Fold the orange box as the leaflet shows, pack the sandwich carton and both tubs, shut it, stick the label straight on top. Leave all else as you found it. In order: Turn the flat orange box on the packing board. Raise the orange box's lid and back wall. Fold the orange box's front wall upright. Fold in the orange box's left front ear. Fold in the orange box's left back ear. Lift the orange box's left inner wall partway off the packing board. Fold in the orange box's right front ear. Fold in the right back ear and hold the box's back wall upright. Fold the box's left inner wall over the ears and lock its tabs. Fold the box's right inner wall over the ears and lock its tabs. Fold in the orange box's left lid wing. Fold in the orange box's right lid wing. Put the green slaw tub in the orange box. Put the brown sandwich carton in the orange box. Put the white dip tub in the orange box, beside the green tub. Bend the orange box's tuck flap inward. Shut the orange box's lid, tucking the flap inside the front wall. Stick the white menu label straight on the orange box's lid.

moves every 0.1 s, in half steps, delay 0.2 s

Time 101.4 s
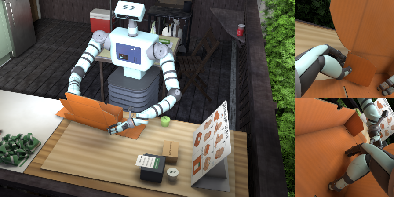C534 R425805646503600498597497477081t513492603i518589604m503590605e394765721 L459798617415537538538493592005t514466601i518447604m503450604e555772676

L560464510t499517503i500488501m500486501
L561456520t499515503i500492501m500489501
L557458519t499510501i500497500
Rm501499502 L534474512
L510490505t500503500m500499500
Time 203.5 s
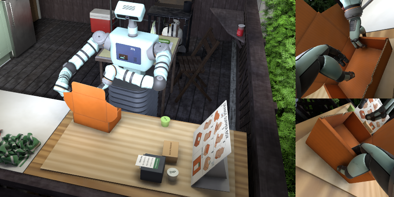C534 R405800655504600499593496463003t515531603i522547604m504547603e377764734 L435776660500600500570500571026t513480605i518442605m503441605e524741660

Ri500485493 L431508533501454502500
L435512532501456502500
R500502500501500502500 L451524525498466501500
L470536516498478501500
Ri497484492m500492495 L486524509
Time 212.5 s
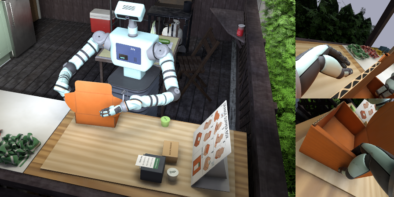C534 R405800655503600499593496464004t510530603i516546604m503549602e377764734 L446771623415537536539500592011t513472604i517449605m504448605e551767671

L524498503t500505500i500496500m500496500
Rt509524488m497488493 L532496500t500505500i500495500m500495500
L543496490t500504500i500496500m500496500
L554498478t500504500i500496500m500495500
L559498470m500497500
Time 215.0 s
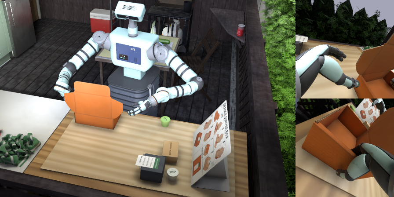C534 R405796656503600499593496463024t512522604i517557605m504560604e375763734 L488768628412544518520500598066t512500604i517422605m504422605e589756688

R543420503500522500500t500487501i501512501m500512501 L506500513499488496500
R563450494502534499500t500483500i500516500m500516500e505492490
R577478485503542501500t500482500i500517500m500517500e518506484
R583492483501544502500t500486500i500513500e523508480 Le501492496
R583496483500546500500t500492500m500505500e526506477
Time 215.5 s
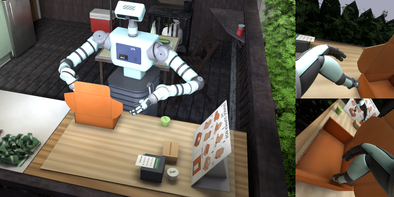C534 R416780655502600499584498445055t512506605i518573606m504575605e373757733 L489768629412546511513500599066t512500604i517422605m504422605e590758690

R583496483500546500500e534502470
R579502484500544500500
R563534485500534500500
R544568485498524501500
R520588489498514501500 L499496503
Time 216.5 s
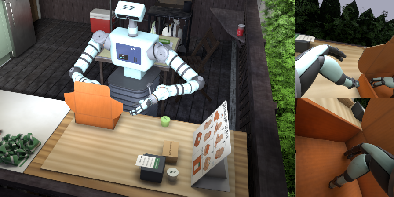C534 R442804647500600500546500411075t512495605i518583606m504583605e389769727 L489768629412546511513500599066t512500604i517422605m504422605e591757690

Rt501501500m500502501
Ri500500499
hold
Rt502502500m500503501
L494498487500498500500
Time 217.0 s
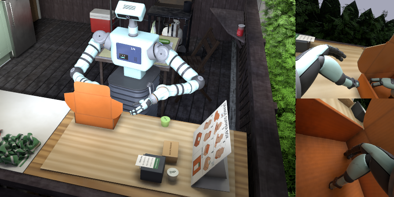C534 R442804646501600498546498411075t512494604i518583605m503581604e390770727 L489768629412546511513500599066t512500604i517422605m504422605e590757690

Rt502503500m500504501 L484502465501496504500
Ri500500501m500504502 L479504450500494506500
L479504444501494508500
Rt502503501 L479504444501494508500
Rt502503501i500499500m500504502 L479504444501492508500
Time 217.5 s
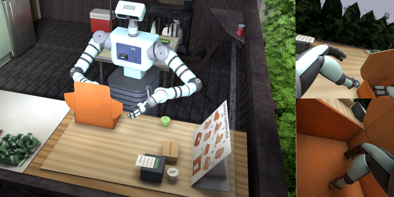C534 R442804646501600498546498411076t512495604i518584605m504582605e390770727 L485769620410542509510500600066t512500604i517422605m504422605e584760685

L472504454500492506500
Rt503504501m500505501 L461502473499494504500
L457500497
Rm500506501 L463500521500500500500
L478502541500502500500
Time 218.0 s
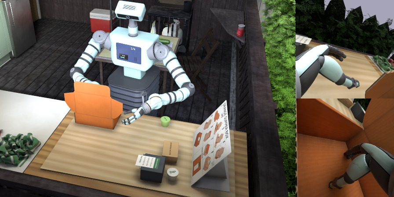C534 R442804646501600497547497412075t512495604i518583605m504582605e390770728 L478771610407538505505500600066t512500604i517422605m504422605e575764680

Rt502504502 L494504552500504500500
L500506557498506501500
Rm499506500 L494510557500510500500
L482512552501512502500t501503500
Rt501504501i500497501m500501500 L470510548501512502500t500505499
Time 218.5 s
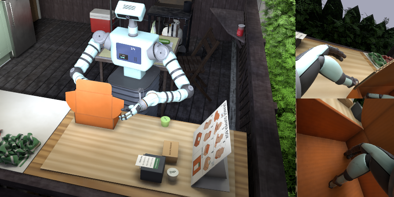C534 R442804646501600497547497412074t513496605i518583605m504582606e390770728 L474772623408538508509500600063t513497605i517422605m504422605e574770684

Rt500511502i500492501m500497500 L458502537500514500500t500506499
Rt501518502i500488501m500494500 L448492521500514500500t499507499
Rt501517502i500490501m500495501 L449486511500510500500t500498500i500505500m500505500
Rt501515502i500492501m500496501 L459486509t500489501i500506501m500503500
Rt501511501i500496500m500498500 L468490506t501478499i500512500m500506499
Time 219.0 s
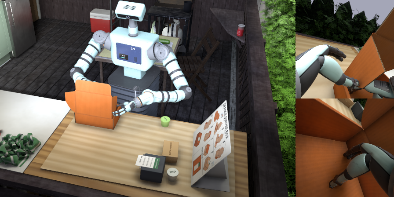C534 R442804646501600498546498411070t512497605i517579606m503581605e390770727 L464773633409537519520500598066t512500604i517422605m504422605e571773684

Rt501507501i500498501m500499501 L471494501t502466494i500520498m500510499
Rt501505500i500499500m500500501 L476496497t502471493i500519497m500511499
Rt501503500i500501500 L478496497t503478493i500516497m500509499
Rt501502500m500501500 L480496496t502496499i500505499m500502500
Rt501501500i500503499 L482498497t501497500i500509498m500508499
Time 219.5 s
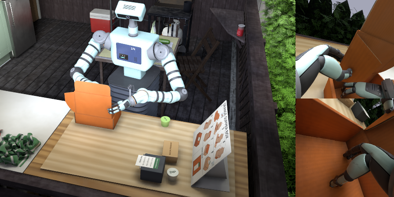C534 R442804646501600499546498411069t512498605i517578606m503580605e390770727 L456771633409537520521500598017t513468600i517441604m504436604e563774681

L485498499t500500501i500504499m500503500
Rm500502500 L485496499t500501500i500498500m500498500
Rt501500500i500503500 L487496500t500499499i500498500m500498500
L489498499m500501500
L491498499t500511504i500496502m500503502
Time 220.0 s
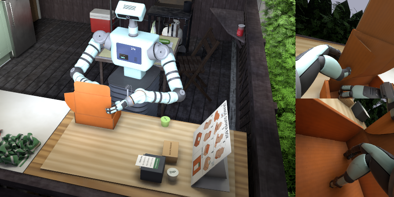C534 R443804646500600499546499411071t512497605i517580605m503580604e390770727 L453771632409537520521500598015t512468601i517442604m504438604e560775680

L493498498
L493500498m500503501
Lt501503501m500506500
L496498499
L497496497t501493499i500506499m500502499
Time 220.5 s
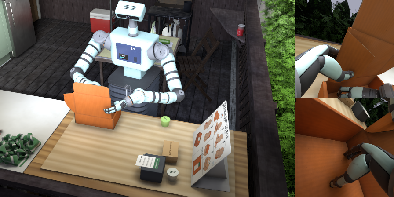C534 R442804646500600499546499411071t512497605i517582606m503581604e390770727 L451771632409537520521500598026t512479604i517437606m504442606e559775679

Lt503478493i500515496m500505497
L497498499t504466485i500522492m500510495
L497498499t504468484i499521492m500513495
Rt501499500 L499496498t503479488i499518492m500512495
L502496499t502485493i499514495m501510496
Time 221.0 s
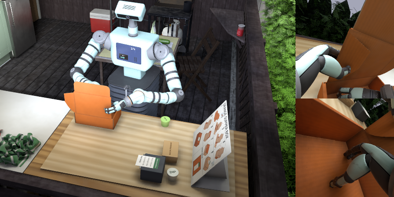C534 R442804646500600499546499411071t512497605i517582606m503581604e390769727 L451771631409537520521500598002t513463600i517448603m503448603e558775679

L505498503t501490496i501509497m501505498
L510498505t501495498i500505499m500502500
L517498507t500499499i499500500m499500500
L527498506i499500499
L537500503t500499499i500500499m500500499
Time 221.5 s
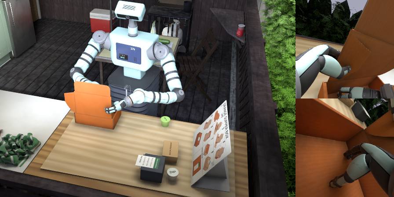C534 R442804646500600499547499412071t512497605i517582606m504581604e390769727 L452771632409537519521500598004t513464601i517448604m503447605e560775680

L547500495t500498499i500502499m500502499
L559498487t500498499i500502499m500502498
L567498480t500507501i500495500m500496499
L570498475t500514503i500490502m500492501
L569492492t500515503i501491502
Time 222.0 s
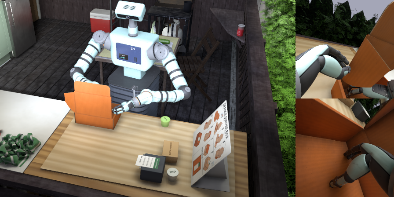C534 R442804646500600499547499411071t512497605i517582606m503581604e390769727 L465771630409537519521500598004t513464601i516448603m503447603e570771681

L568482526t500512502i501496501m501496501
L566476552
L566474558t500504500m500498500
L549480545t500503500
L518490523
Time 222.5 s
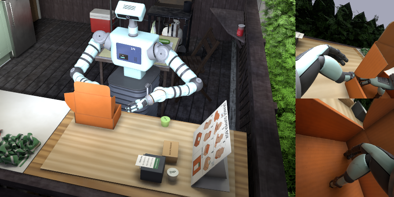C534 R443804646500600499546499411071t512497605i517581606m503580604e390770727 L484767635409537519520500598030t513481604i517438605m504439605e588759688

hold
Li500499500
L496498501500502500500
hold
hold
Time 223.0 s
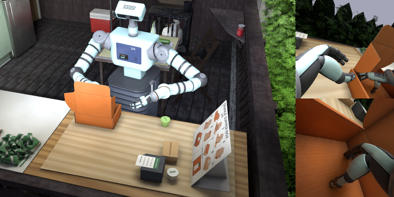C534 R443804646500600499546499411071t512497605i517582606m503580604e390770727 L489766639409537520521500598034t513484604i517438605m503437605e595754693

hold
R493474504503506491500t501509501i500492500m500496501 L491502518492510484500t500507500i500494500m500494500
R491430503504514482500t502524501i500483501m500491501 L484504533484518470500t500512500i500488500m500488500
R492400503505518477500t502537497i500475499m501486500 L478502543478520465500t500517500i500484500m500484500
R488398508505520477500t502532494i500480498m500488499 L480504547478522465500t500515500i500485500m500485500
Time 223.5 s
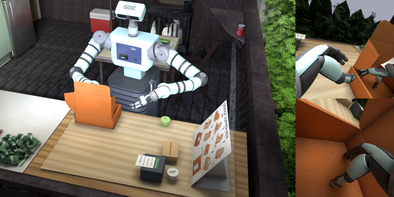C534 R442798646507600501542498409056t513506606i517573606m503577605e388768727 L487767642415548523528503596045t513489604i517432605m503432605e595750691

R465412520505520477500t499482499i500514499m500507500 L479504545480522465500
R438432529506520475500 L476504542480522465500
R447464524504514482500 L480502528485516475500
Rm500503500
R495498504
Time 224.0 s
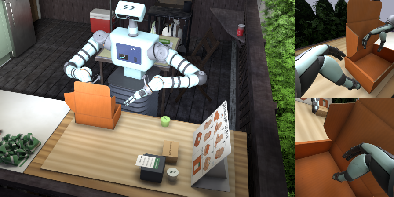C534 R433777650528596502524495403061t512504605i517577606m503578605e378761731 L482770652439575526547509588075t513504604i518417605m503417605e591745685

hold
hold
L499496504
hold
hold
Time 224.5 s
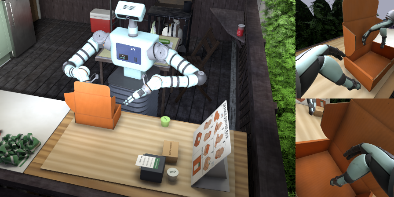C534 R432777651528596502524496403066t512500605i517579606m503579605e377761731 L483770652439575526548509587075t513504604i518417605m503417605e591745684

L499498503
R495496504499502498500 L497498505499502498500
R465494514501508491500 L486498515492508488500
R432492525505512484500 L468500525484514476500
R411488536506516481500 L444504529481520468500
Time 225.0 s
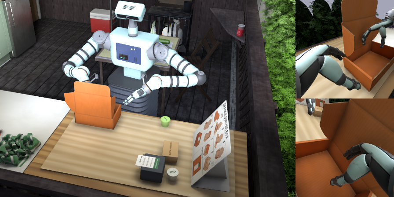C534 R429777652531595502521495402066t512500605i517579606m503579605e375762734 L481770653443578526551509586075t513504604i518417605m503417605e589745683

R403488543506518479500 L429506526479522467500
R403488545505518477500 L420506525479522467500
R407488544503518478500e468504568 L417506523479524467500
R406486535504518475500e476504561 L414506520479524467500
R409486524503520472500e483502550 L411508517479522467500
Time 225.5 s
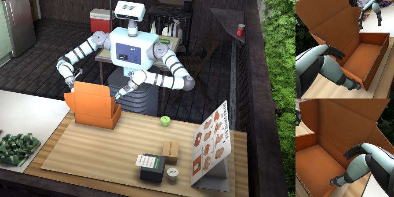C534 R407774661548588500506497400066t512500605i517579605m503579605e365761749 L465773659471594519568507573075t513504604i518417605m503417605e571746670

R420486506500522468500e494506532 L406514502481516475500
R432486487497522465500 L405520485484510482500
R444488472496522461500 L406522472488504489500
R453488465494522462500 L412528464492502494500
R458488463492522463500 L429548465493500498500
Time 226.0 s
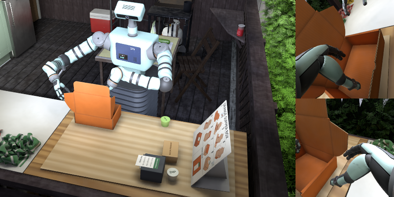C534 R385771662571570489486498401066t512500605i517579605m503579605e361763760 L440778659497600504579499561075t513504604i518417605m503417605e537743660

R461488466493520466500 L450570470494498500500
R479492480497512480500 L474586479
R497494492 L493594485
R506494500498502501500 L503580489
L506560492
